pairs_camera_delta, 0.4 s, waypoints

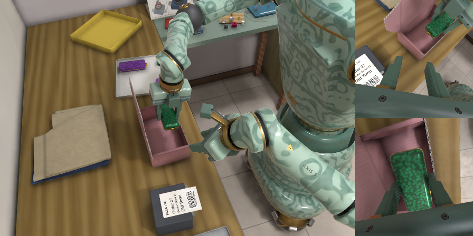R -29 -11 947, -9 66 75, 96 -14 24, 47. L 57 58 771, -48 17 86, 63 -62 47, 40. Base. Camera 824, -6 -64 -77

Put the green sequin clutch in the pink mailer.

R: position x=-1 y=+8 z=-2 rotation rx=-0.5 ry=-1.1 rz=-0.9 grip=-5 | L: position x=+0 y=-1 z=+0 | base forward=+0 left=+0 turn_left=+0.0
